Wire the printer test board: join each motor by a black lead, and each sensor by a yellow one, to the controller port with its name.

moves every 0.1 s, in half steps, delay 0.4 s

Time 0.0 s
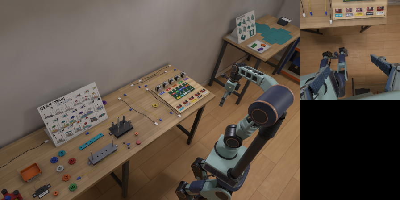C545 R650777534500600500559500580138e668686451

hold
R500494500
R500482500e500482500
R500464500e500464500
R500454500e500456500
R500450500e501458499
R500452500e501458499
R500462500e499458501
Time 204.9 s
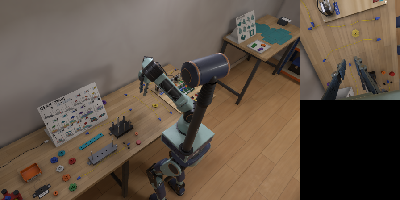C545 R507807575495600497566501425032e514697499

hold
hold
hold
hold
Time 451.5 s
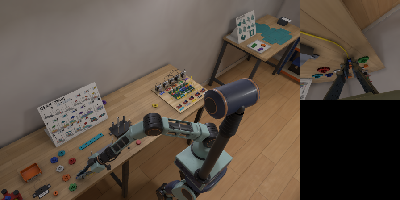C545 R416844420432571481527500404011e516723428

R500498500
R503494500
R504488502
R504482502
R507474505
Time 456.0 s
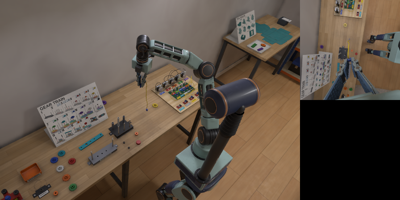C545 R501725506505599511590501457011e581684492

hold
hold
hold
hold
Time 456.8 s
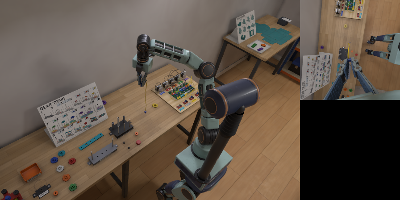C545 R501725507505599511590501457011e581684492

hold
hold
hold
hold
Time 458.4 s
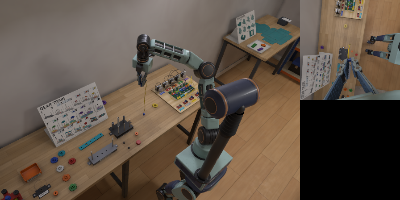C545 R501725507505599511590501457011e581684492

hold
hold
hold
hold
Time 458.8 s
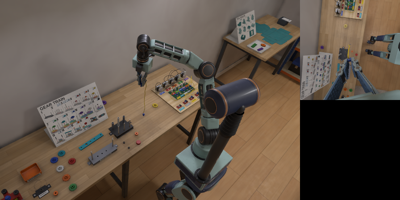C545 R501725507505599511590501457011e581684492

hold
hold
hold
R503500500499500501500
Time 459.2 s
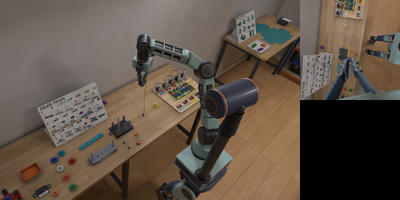C545 R501725507505599511590501457011e581684492

R507500499494500502500
R517500501490502504500
R525504504488502505500
R529510509487500506500
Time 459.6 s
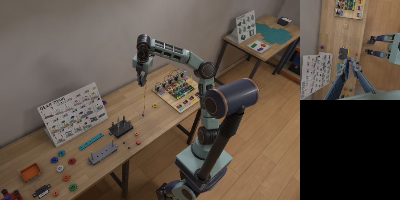C545 R501725507505599511590501457011e581684492

R527514516487496506500
R521522521487492504500
R517532522489490502500
R514542522490488504500
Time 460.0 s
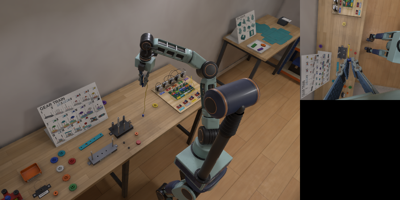C545 R504726507502600505590501456011e586684494

R514552522493486504500
R516562524494484502500
R514572525499480501500
R511582528504476499500
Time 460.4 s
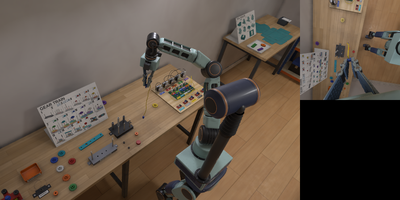C545 R510730511498600496592500460011e593688499

R508590527509474498500
R511592525514474498500
R520592525517476498500
R534588529518476500500
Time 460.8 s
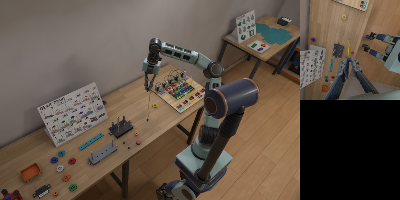C545 R513744516497600491596501472011e599695507

R548584535518476500500
R561580542521474500500
R568576546524472503500
R573572552527472503500
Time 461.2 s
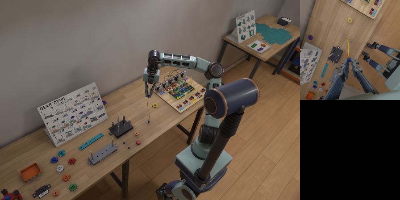C545 R517766522500600502600500494011e606702512

R577566557528472504500
R584560562529472506500e608534476
R590558568529472509500
R592556570531470510500
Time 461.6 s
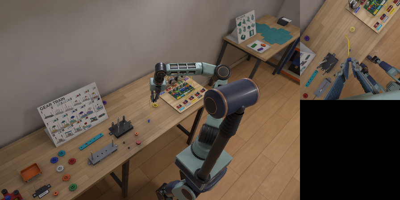C545 R530784531497598518599501514011e622706512

R591554569529470512500e629564444
R588552563528472513500e624578435
R584552562525474513500e610582428
R577552557522478510500e590576430
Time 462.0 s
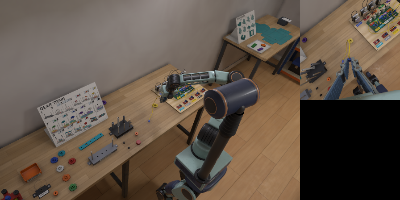C545 R546796542488593534595500533011e640712507

R572554554519482510500e569568436
R565554546515484511500e550558445
R559550542512486508500e536548457
R550548535508490506500e523536472
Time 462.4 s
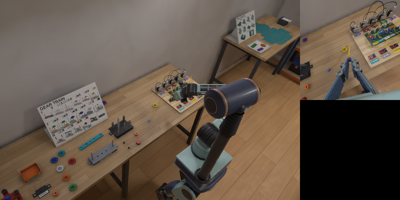C545 R565807556470583547585501553011e666728493

R544546531507494505500
R534540523505496503500
R525536516e500500500
R516530512e491484514
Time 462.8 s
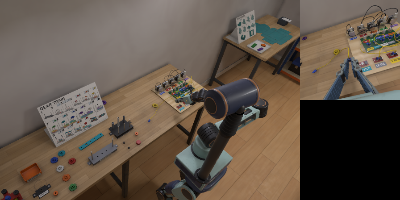C545 R581820566456573552577500564011e679742480

R512524511e488476516
R512520508e491480511
R510516505
R505508503
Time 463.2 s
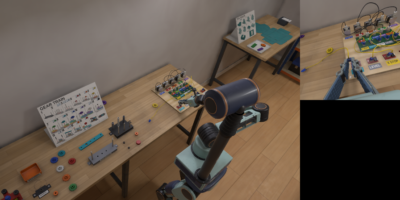C545 R587829571453571553575500567011e679743480

R503504503
hold
hold
hold
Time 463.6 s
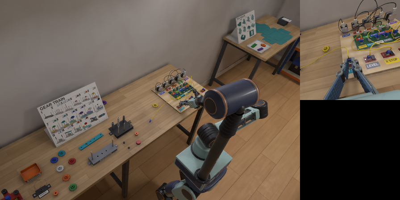C545 R589833572453571553575500566011e678741481

hold
hold
hold
hold
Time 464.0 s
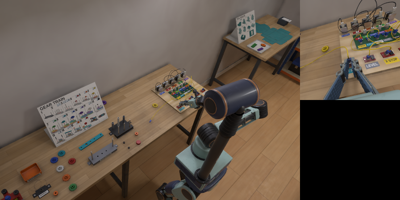C545 R590833572454571553575500566011e677741482

hold
hold
hold
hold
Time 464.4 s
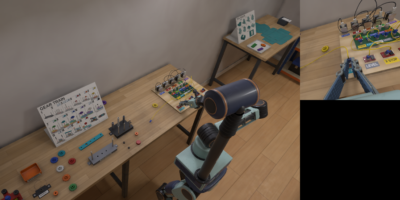C545 R590833572454571553575500566011e677741482

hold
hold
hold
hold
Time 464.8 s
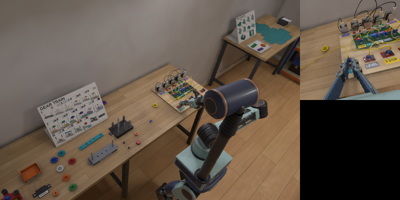C545 R590833572454571553575500566011e677741482

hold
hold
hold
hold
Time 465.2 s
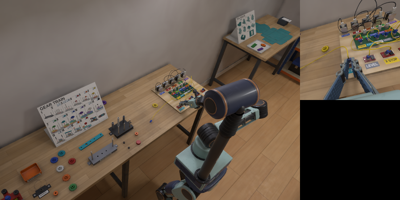C545 R590833572454571553575500566011e677741482

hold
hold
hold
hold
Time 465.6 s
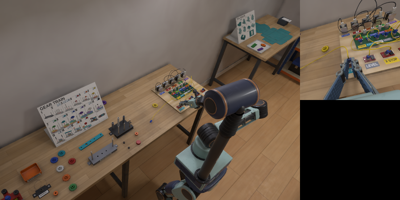C545 R590833572454571553575500566011e677741482

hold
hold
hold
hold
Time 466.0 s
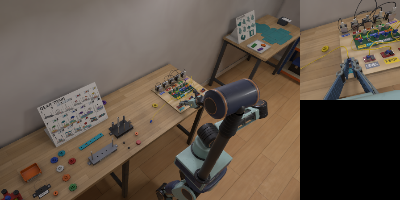C545 R590833572454571553575500566011e677741482

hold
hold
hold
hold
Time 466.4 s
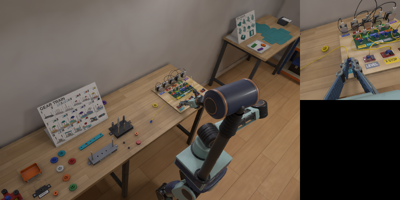C545 R590833572454571553575500566011e677741482

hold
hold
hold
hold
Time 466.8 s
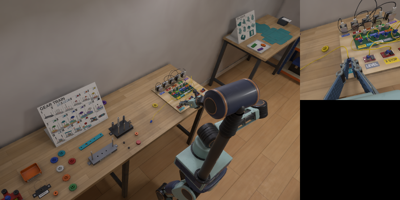C545 R590833572454571553575500566011e677741482

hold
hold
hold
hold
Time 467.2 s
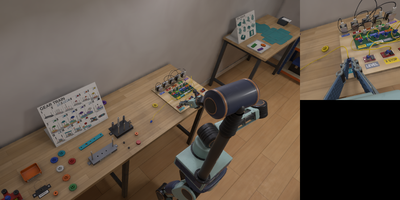C545 R590833572454571553575500566011e677741482

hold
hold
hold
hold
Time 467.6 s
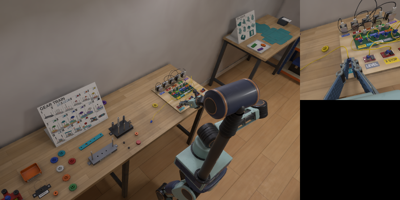C545 R590833572454571553575500566011e677741482

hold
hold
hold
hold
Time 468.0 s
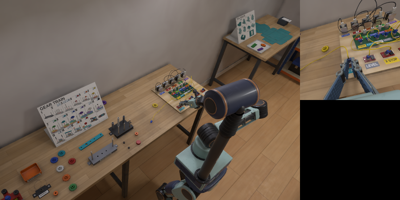C545 R590833572454571553575500566011e677741482

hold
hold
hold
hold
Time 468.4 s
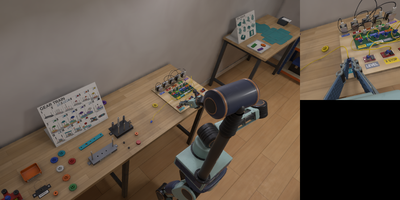C545 R590833572454571553575500566011e677741482

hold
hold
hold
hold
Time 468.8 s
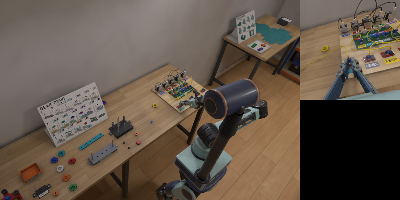C545 R590833572454571553575500566011e677741482

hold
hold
R495506497499498501500
R489510497
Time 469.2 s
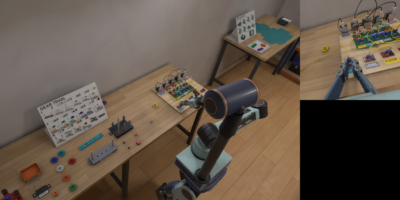C545 R590833572454571553575500566011e677741482

R492512500
R497512500
R500512500
R500510500
R500508500
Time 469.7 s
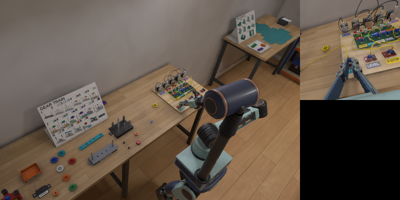C545 R589835572453571552574500567011e677741483

R500506500
R500508500
R500510500
R500512500
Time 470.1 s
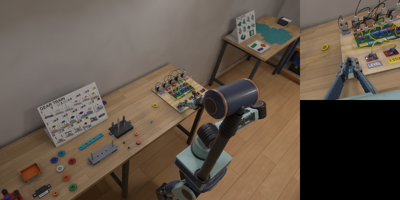C545 R588837572453571552574501567011e677744483

R500516500
hold
hold
hold
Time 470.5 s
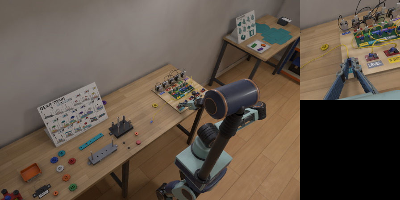C545 R588838572452571552574500567011e678746483

R500518500
R501524499
R501526499
R501526499e498514507
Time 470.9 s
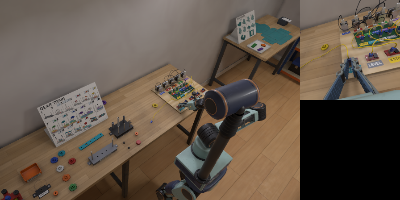C545 R588838572452570553574500567011e678747483

R501528499e497514508
R503526497e495504510
R501516499e492490512
R501506499e492484509
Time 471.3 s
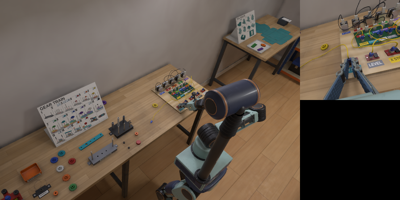C545 R588839572451569553574500567011e678749482

R501500499
R501496499
hold
R501496499
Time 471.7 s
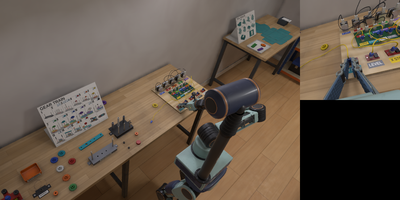C545 R588840572451569553574500567011e679749482

hold
hold
R501498499500500500510
R500500500
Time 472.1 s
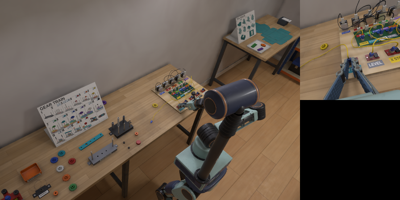C545 R588839572453571552574501567011e678747483

hold
R500502497
R505498493
R511494488
R518486481
R526478472500500500511e500438479
